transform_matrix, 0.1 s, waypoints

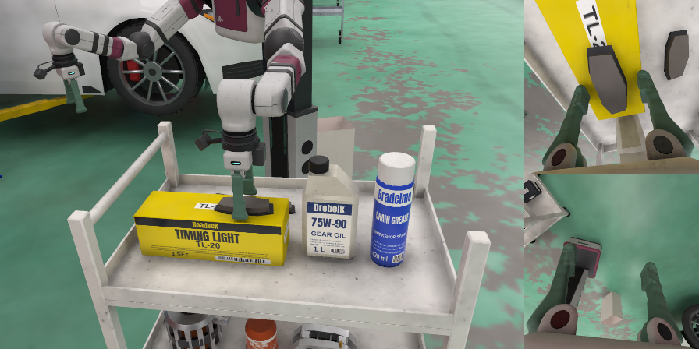R 562 -212 980, 0 0 -100, 0 -100 0, 100. L 451 555 950, 0 -1 -100, -72 -69 0, 76. Camera 839 1186 1404, -50 -73 -47, -81 59 -5
right matrix: 1.000 0.000 -0.001 0.562 0.000 -1.000 -0.001 -0.212 -0.001 0.001 -1.000 0.980; gripper: 0.100
left matrix: 0.694 -0.720 0.002 0.451 -0.720 -0.694 -0.007 0.555 0.006 0.004 -1.000 0.950; gripper: 0.076

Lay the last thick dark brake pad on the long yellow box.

right matrix: 1.000 0.000 0.000 0.562 0.000 -1.000 0.000 -0.212 0.000 0.000 -1.000 0.981
left matrix: 0.694 -0.720 0.000 0.437 -0.720 -0.694 0.008 0.552 -0.006 -0.005 -1.000 0.970
